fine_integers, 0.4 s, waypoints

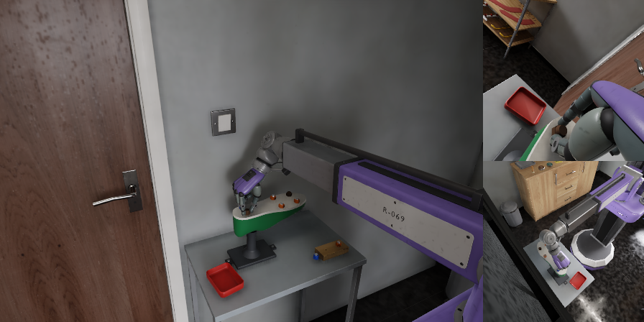R 707 115 206, 2 -1 -100, -8 100 -1, 0, tips 15 35 121, 16 63 122, 7 33 70, -8 29 65, -17 31 57. Base. Camera -52 488 755, 83 -39 -41, -43 -90 -2
70718,11532,20599,-1235,31230,-97,0,1528,3510,12142,1562,6296,12222,665,3271,7017,-819,2864,6457,-1734,3071,5655,0,0,0

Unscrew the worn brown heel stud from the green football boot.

70873,11617,20773,-9602,29899,21,0,1621,3496,12146,1563,6395,12222,662,3279,7004,-818,2864,6539,-1684,3068,5673,15,-6,-3
